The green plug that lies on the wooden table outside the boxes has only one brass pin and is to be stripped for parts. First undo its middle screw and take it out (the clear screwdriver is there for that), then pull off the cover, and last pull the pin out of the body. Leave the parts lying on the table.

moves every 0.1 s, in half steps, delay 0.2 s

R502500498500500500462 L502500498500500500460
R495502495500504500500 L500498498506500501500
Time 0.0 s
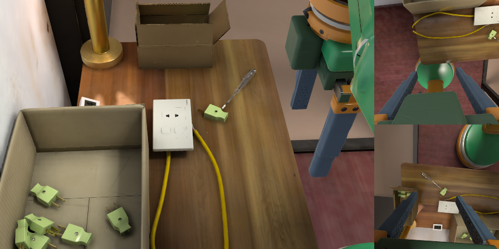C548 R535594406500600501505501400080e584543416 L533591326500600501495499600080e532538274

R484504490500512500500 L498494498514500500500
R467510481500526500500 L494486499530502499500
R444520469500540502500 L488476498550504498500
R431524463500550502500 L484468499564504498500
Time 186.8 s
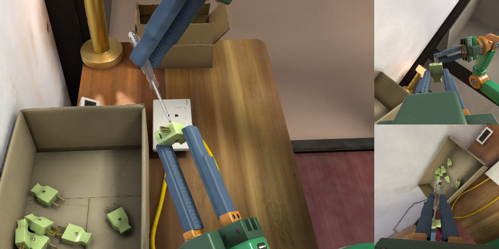C548 R489585348445579473562560550012e541571397 L497592326463467587571429503025e567630271

R502500498 L502500502502502498500
hold
hold
L500498502514514463500
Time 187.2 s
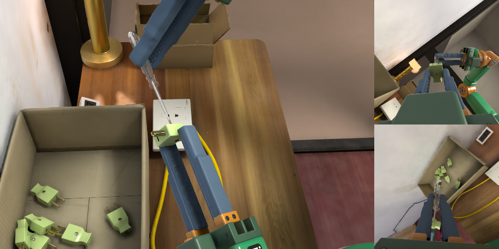C548 R489585348445579473562560550012e541571397 L497592326463467587556418492025e567629270

L502498502529526426500
L502498500537532413500
L502498500538532411500
L500500502536532411500
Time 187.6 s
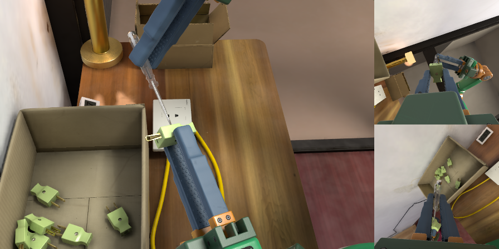C548 R489585348445579473562560550012e541571397 L497592326463467587515406470025e567629269

L502500502536532409500e497500496
L502500502536534409500
L502498502538534409500
L502498502538532411500
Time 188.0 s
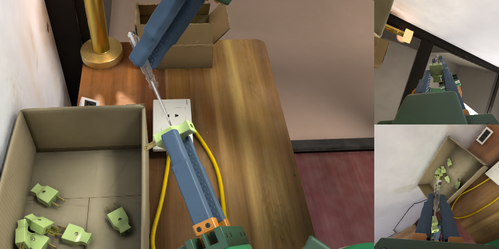C548 R489585348445579473562560550012e541571397 L497592326463468587454425453025e567629268

R504500497 L502498500536532411500
L500500502536532411500
L500500502533530418500
R500498502 L500500502522520446500
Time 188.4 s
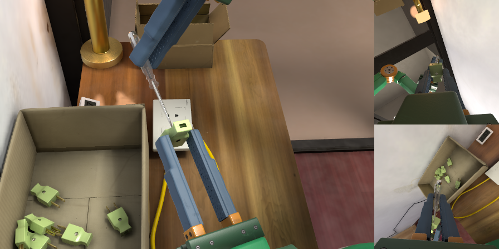C548 R489585348445579473562560550012e541571397 L497592326463467587411484457025e567629265

R499496506 L502498500506504487500
R497496509 L502498500484484541500
R499496506 L502500500467470582500
L502500500458464602500
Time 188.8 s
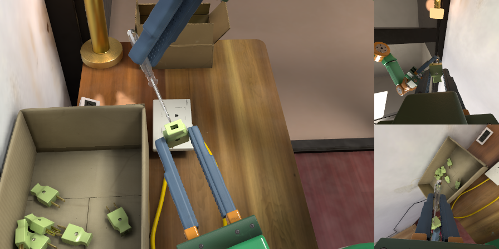C548 R488584349445579472562560550012e541571397 L497592326463467587407513465025e566629264

R500498500 L502498498456462606500
L500498498456462606500
L500500500456462606500
R502500498 L502500500456462606500
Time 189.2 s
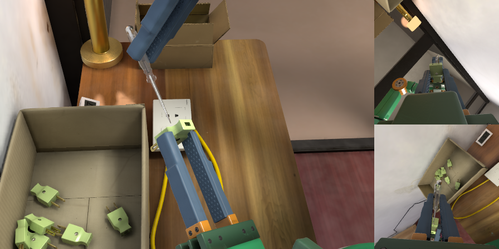C548 R488584350445579473562560550012e541571398 L497592326463467587438439451025e567629267

L502500500458464604500
R502498498 L502498498458464604500
L502498498456462606500
L502500498456460606500
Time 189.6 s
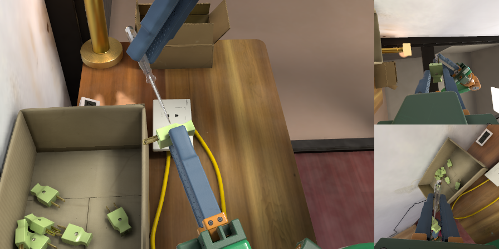C548 R488584350445579473562560550012e541571397 L497592326464467587515406471025e567630269

L502500500456462606500
L502498500456462606500
L502500500456462606500
L502500500458462606500
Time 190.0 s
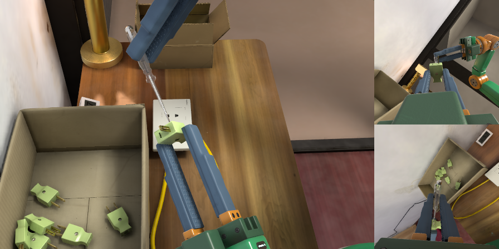C548 R488584350445579473562560550012e541571397 L497592326464468587586451518025e567630271

L500500498458462606500
L500500498456460606500
R504500499 L502500498456462606500
L502498500456462606500
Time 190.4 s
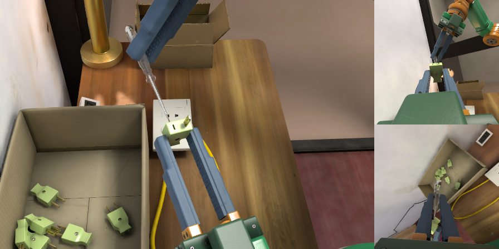C548 R488584350445579473562560550012e541571397 L497592326463468587582533547025e567630273

R502500500 L502498500458462604500
L502500498458462606500
L502500498459464600500
L502500500474478563500
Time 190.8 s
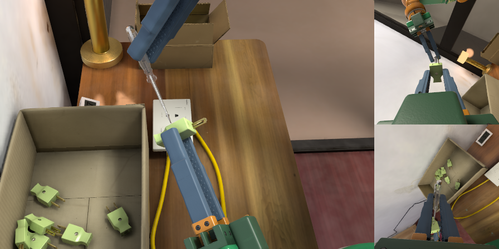C548 R488584350445579473562560550012e541571398 L497592326463468587528585543025e567630274

L502498500492492524500
hold
hold
R505502493 L502500498500500500500
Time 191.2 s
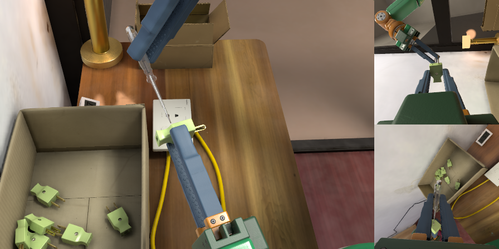C548 R488584350445579473562560550012e541571398 L497592326463468587488595530025e567630274

R508504487 L502500498503502493500
R506502489 L502500500518516459500e499498504
L502500500534530420500
L502500500541536400500
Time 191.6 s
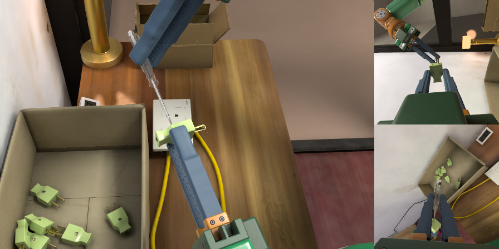C548 R489584348445579473562560550012e541571397 L497592326463467587494594533025e567630274

R501500496 L502500500540536396500
L500498500540538396500
L502498500539536404500
L502498502527522439500
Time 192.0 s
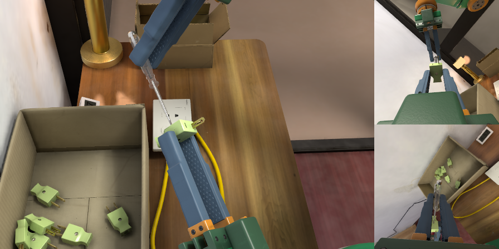C548 R489584348445579473562560550012e541571397 L497592326463468587564559549025e567630274

hold
L502500502501502496500
hold
hold
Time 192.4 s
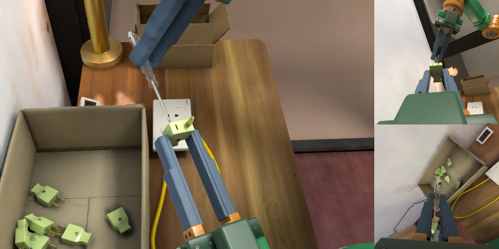C548 R489584348445579473562560550012e541571397 L497592326463467587586523545025e567630273

R502498498 L500498500514514463500
L500498500532528424500
L500498500538534407500
L502500502539534404500e498500500
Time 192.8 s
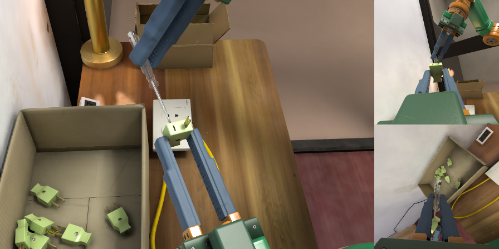C548 R489584348445579473562560550012e541571397 L497592326464468587592503540025e567629272

L502500502539534404500
L502498500538534407500
L502498500538534407500
R501500496 L502498500540534406500
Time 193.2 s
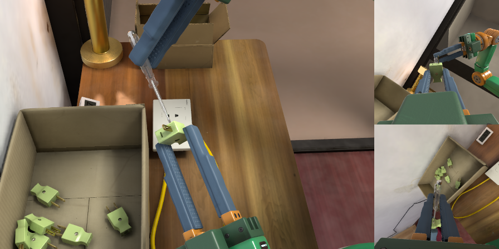C548 R489584348445579473562560550012e540571397 L497592326463467587575434507025e567630272

L502500502539534404500
R502500498 L500500502539536404500
L500498502540534406500
L502498500540534406500
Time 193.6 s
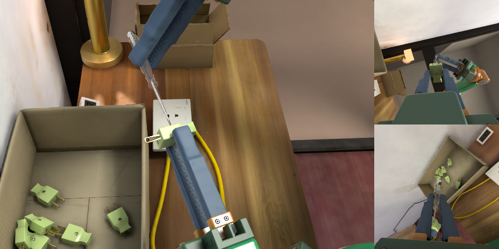C548 R489584348445579473562560550012e540571397 L497592326463468587513405470025e567630270

R504500497 L502500500539534404500
L500500500537534405500
L500498502538534407500
R504500497 L502498502540534406500
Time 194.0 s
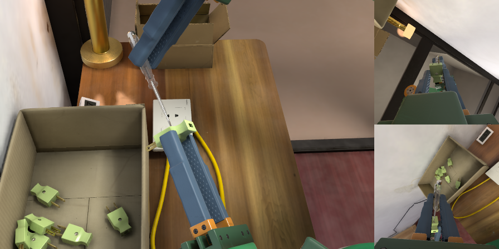C548 R489584348445579473562560550012e540571397 L497592326463468587436440451025e567629266

L502498502539534404500
R504500499 L502498500536532411500e497498492
R500498502 L500498502523520444500
R499496506 L500500502506504487500
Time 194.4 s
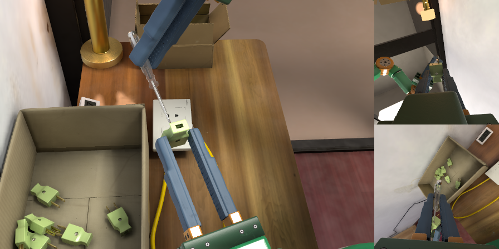C548 R489584348445579473562560550012e541571397 L497592326463468587408501461025e567629264

R497496509 L502500500484486541500
L502498498467470582500
R498498502 L502498498458464602500
L502500498456462606500
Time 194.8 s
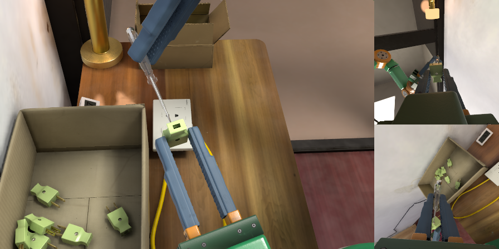C548 R488584350445579472562560550012e541571397 L497592326463467587411486457025e567629265

L502500500456462606500
L502500500458462604500
L502498500456464606500
L500500498456462606500
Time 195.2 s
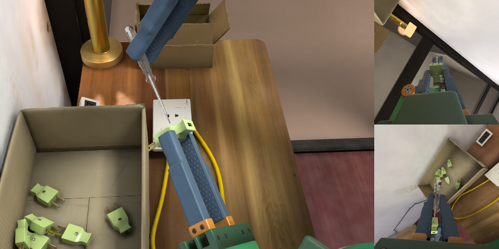C548 R488584350445579473562560550012e541571397 L497592326463467587455424452025e567630268

R502498498 L500500498456462606500
L502500500456462606500
L502498500456462606500
L502498500456462606500
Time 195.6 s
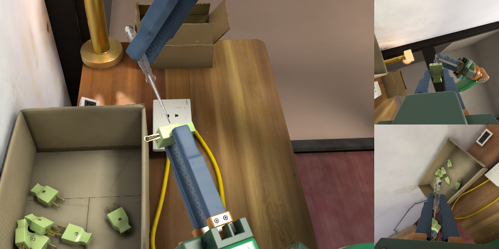C548 R488584350445579473562560550012e541571397 L497592326463467587535408480025e567630270

L502498498456462606500
R502498500 L502500498456462606500
L502500500458462606500
L502500500458462606500
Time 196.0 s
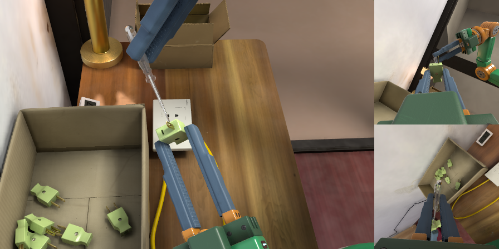C548 R488584350445579473562560550012e541571397 L497592326464468587589461523025e567629272

R504500499 L502500498458462604500
L502500498456462604500
L502500500456462606500
L500500500457462608500
